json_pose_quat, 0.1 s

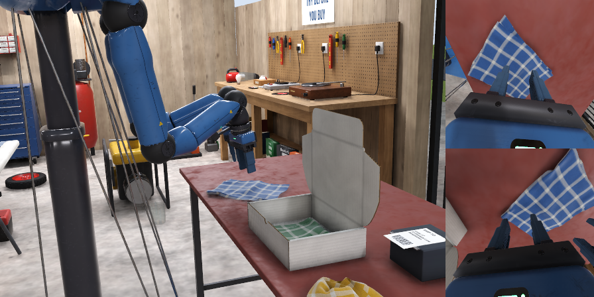R 446 -36 118, 15 3 -99, -19 98 0, 44. L 474 118 118, 17 -1 -99, 97 -19 17, 44. Base. Camera -7 -1468 527, 25 94 -22, 96 -26 -5
{"right": {"position": [0.446, -0.036, 0.118], "rotation": [0.076, -0.095, 0.993, 0.006], "gripper": 0.044}, "left": {"position": [0.474, 0.118, 0.118], "rotation": [0.059, 0.770, 0.632, 0.062], "gripper": 0.044}, "base": [0.000, 0.000, 0.000]}

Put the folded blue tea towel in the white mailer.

{"right": {"position": [0.441, -0.014, 0.130], "rotation": [0.046, -0.231, 0.972, -0.014], "gripper": 0.046}, "left": {"position": [0.508, 0.122, 0.129], "rotation": [0.041, 0.851, 0.521, 0.037], "gripper": 0.045}}
